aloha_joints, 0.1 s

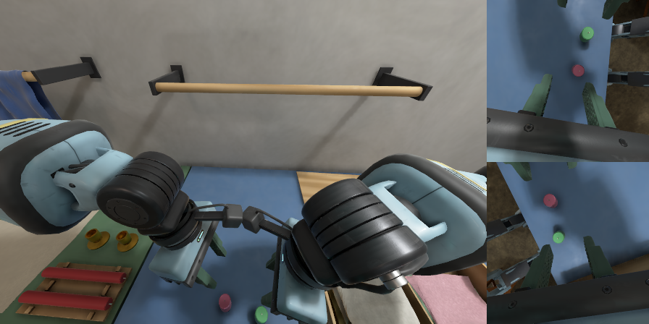R joints 114 30 -75 141 -93 89 34, 310 -49 139, 7 26 -96, 97 -25 0, 44. L joints 139 36 -101 133 104 -62 -11, 336 54 138, -7 -30 -95, -97 25 -1, 44. Torso joints 368. Base. Head 0 38. Camera 214 0 482, 79 0 -61, 0 -100 0
[2.419, 0.621, -1.769, 2.318, 1.812, -1.079, -0.186, 0.40, 1.986, 0.526, -1.306, 2.452, -1.617, 1.554, 0.597, 0.40, 0.368, 0.000, 0.000, 0.000, 0.001, 0.661]

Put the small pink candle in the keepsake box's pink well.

[2.400, 0.610, -1.786, 2.331, 1.770, -1.061, -0.160, 0.40, 1.961, 0.523, -1.332, 2.467, -1.660, 1.548, 0.609, 0.40, 0.368, 0.000, 0.000, 0.000, 0.001, 0.663]
